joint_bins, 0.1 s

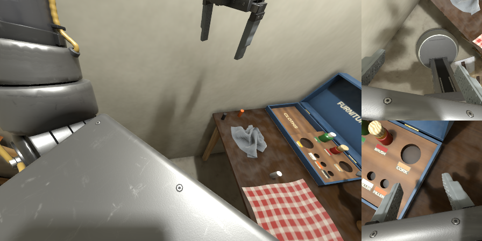R joints 110 68 -124 108 -51 -19 -47, 559 -488 113, 50 -7 -86, -13 -99 0, 63. L joints 154 15 -121 100 -70 58 148, 440 149 452, 0 0 -100, -34 -94 0, 110. Torso joints 705. Head 35 55. Camera 109 41 590, 47 33 -82, 57 -82 0

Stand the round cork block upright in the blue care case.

130 137 128 136 121 122 134 146 128 128 128 128 128 128 128 255 128 128 128
